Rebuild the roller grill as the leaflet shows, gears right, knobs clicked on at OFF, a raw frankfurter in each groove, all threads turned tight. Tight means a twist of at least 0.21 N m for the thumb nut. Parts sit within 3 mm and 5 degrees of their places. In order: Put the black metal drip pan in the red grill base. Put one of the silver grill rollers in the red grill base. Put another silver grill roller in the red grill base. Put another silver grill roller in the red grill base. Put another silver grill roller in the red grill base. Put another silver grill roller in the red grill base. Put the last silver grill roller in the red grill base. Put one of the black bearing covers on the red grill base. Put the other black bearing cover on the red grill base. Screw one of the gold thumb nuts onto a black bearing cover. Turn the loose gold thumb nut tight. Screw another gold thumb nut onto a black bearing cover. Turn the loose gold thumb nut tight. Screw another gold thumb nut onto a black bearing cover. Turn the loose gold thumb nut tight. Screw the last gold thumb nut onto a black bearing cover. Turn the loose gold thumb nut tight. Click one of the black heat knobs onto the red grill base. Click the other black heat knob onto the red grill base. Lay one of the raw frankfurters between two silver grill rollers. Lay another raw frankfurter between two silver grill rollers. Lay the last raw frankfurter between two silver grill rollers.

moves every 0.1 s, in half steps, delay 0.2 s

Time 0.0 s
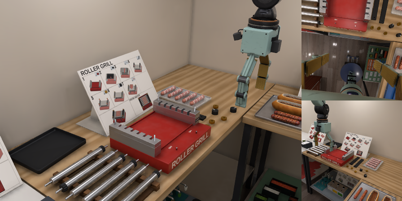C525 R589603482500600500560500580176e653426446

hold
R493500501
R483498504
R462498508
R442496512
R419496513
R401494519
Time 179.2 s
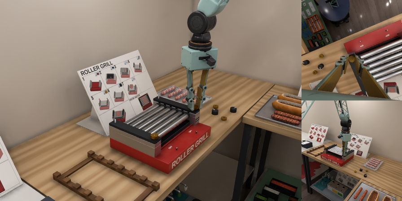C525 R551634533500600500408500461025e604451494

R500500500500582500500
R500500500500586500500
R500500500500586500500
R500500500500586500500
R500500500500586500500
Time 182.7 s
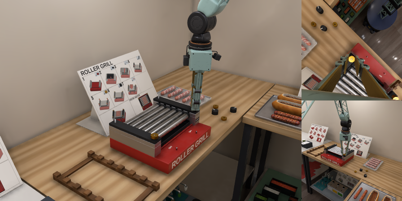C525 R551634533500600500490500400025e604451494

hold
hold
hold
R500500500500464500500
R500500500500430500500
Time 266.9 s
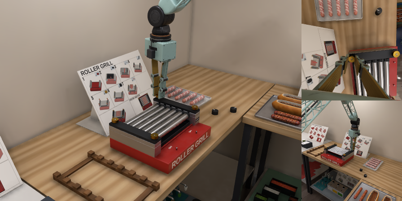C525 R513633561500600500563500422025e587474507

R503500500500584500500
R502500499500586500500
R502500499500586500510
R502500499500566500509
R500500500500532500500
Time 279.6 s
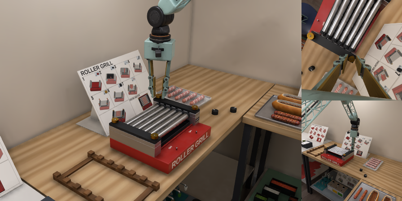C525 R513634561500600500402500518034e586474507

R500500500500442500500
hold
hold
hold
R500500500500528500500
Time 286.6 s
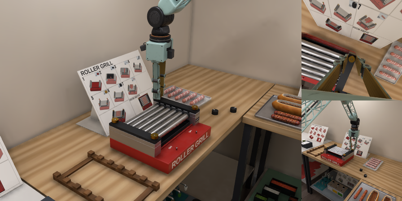C525 R513634561500600500532500595034e586474507

R501500502500416500500
R500500500500414500500
R499500498500414500500
R500500500500414500500
R500500500500414500500
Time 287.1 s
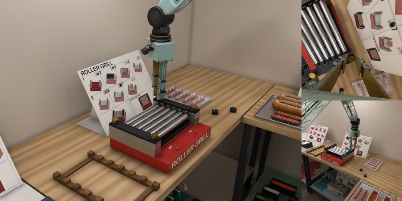C525 R513634561500600500463500593034e587474507

R500500500500414500500
R500500500500416500500
R500500500500416500500
R500500500500414500500
R500500500500414500500
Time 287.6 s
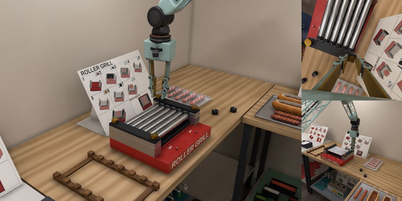C525 R513634561500600500408500540034e586475507

R500500500500418500466
R500500500500444500500
R500500500500476500500
hold
R500500500500504500500
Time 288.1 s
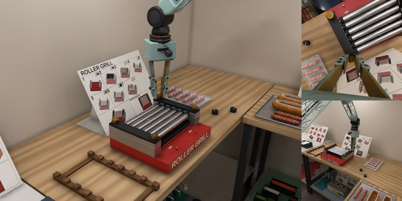C525 R513634561500600500407500463026e586475507

R500500500500528500500
R500500500500562500500
R500500500500582500500
R500500500500586500500
R500500500500584500500
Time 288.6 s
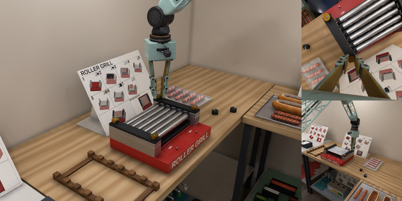C525 R513634561500600500403500474025e586475507

R500500500500584500500
R500500500500586500500
R500500500500586500500
R500500500500586500500
R500500500500586500500
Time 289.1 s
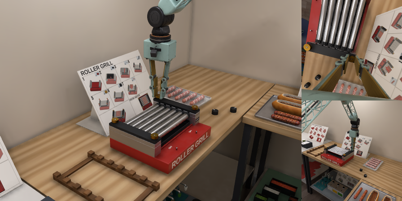C525 R513634561500600500417500556025e586475507

R500500500500586500500
R500500500500586500500
R500500500500584500500
R500500500500584500500
R500500500500586500500
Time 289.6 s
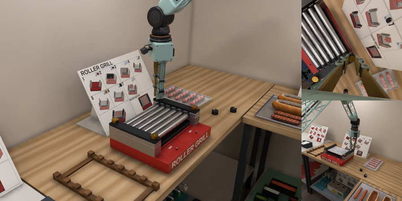C525 R513634561500600500481500598025e586475507

R500500500500586500500
R500500500500586500500
R500500500500586500500
R500500500500586500500
R500500500500586500500
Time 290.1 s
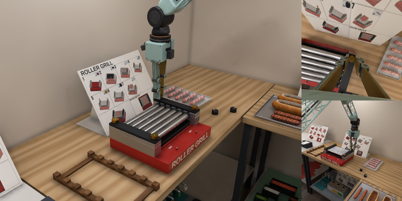C525 R513634561500600500555500583025e586475507

R500500500500586500500
R500500500500586500500
R500500500500584500500
R500500500500584500500
R500500500500586500500
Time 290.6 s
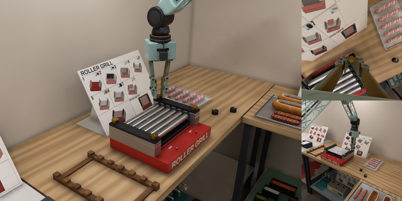C525 R513634561500600500596500527025e586475507

R500500500500586500500
R500500500500586500500
R500500500500586500500
R500500500500586500500
R500500500500584500500
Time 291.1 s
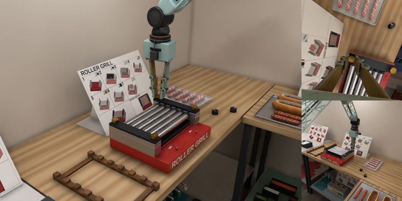C525 R513634561500600500584500445025e586475507

R500500500500584500500
R500500500500586500500
R500500500500586500500
R500500500500586500500
R500500500500584500510
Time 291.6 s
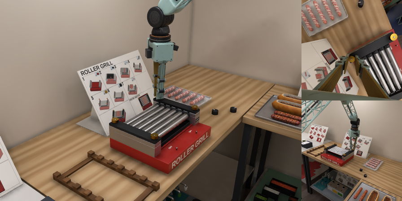C525 R513634561500600500529500404025e586475507

R500500500500564500509
R500500500500530500500
hold
hold
hold
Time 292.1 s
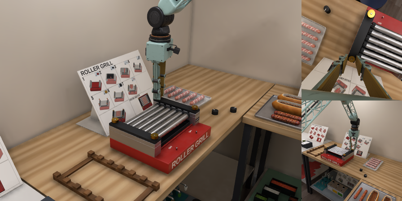C525 R513634561500600500462500408034e586475507

R500500500500466500500
R500500500500432500500
R500500500500416500500
R500500500500416500500
R500500500500416500500
R500500500500416500500
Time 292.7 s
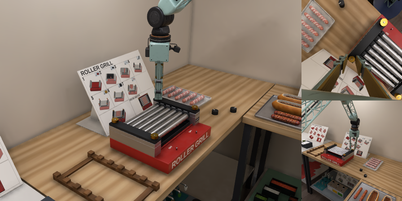C525 R513634561500600500492500400034e586475507

R500500500500416500500
R500500500500416500500
R500500500500416500500
R500500500500416500500
R500500500500418500500
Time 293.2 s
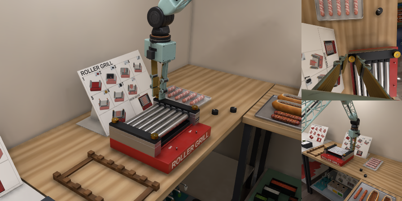C525 R513634561500600500569500428034e586475507

R500500500500418500500
R500500500500416500500
R500500500500416500500
R500500500500416500500
R500500500500416500500
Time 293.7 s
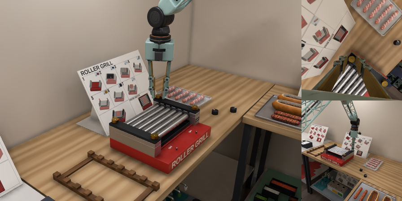C525 R513634561500600500600500496034e586475507

R500500500500416500500
R500500500500416500500
R500500500500416500500
R500500500500416500500
R500500500502416499500
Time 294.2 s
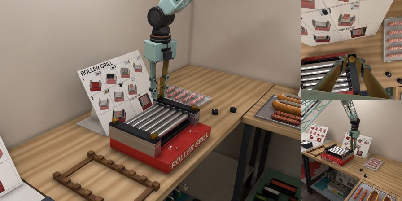C525 R513634561500600500575500566034e586475507

R500500500502418499500
R500500500500418500500
R501500502500416500500
R500500500500416500500
R499500498500416500500
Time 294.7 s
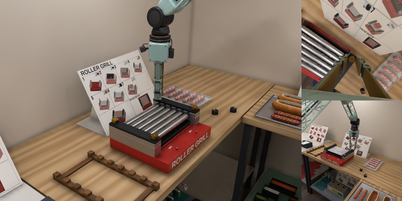C525 R513634561500600500508500600034e586475507

R500500500500416500500
R501500502500416500500
R500500500500416500500
R500500500500418500500
R500500500500426500466
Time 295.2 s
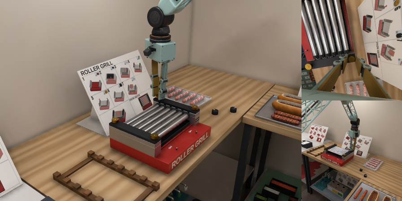C525 R513634561500600500437500577034e586475507

R500500500500456500500
hold
hold
hold
hold
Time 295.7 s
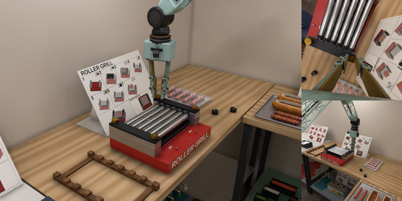C525 R513634561500600500407500537026e586475507

R500498500500510500500
R500498500500540500500
R500498500500570500500
R500498500500582500500
R500498500500582500500
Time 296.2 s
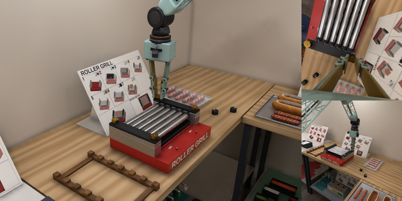C525 R513634561500600500410500543024e586475507

R500498500500582500500
R500498500500582500500
R500498500500582500500
R500498500500582500500
R500498500500582500500
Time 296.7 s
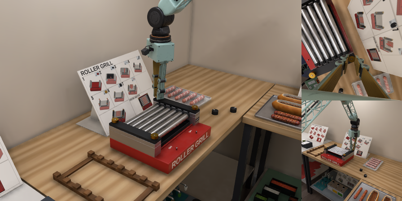C525 R513634561500600500462500592024e586475507

R500498500500584500500
R500498500500582500500
R500498500500582500500
R500498500500582500500
R500498500500582500500
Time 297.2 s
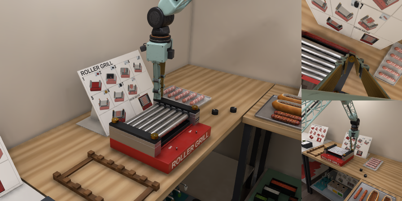C525 R513634561500600500542500591024e586475507

R500498500500584500500
R500498500500582500500
R500498500500582500500
R500498500500582500500
R500498500500570500500
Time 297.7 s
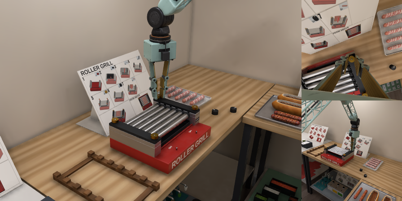C525 R513634561500600500593500537024e586475507

R500498500500540500500
hold
hold
hold
hold
